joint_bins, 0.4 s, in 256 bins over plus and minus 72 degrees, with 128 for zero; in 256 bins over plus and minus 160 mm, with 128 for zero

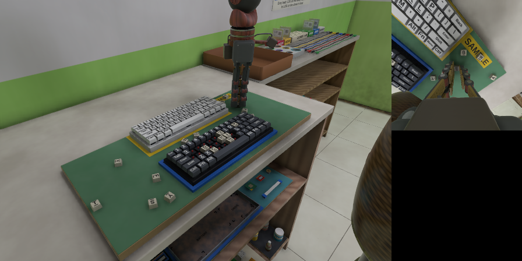R joints -16 20 36 94 0 29 -43, 541 143 46, 0 0 -100, 85 -52 0, 14. Torso joints 257. Camera 45 595 364, 72 -43 -54, -53 -85 -3

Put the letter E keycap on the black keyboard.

126 123 126 131 128 133 134 25 128
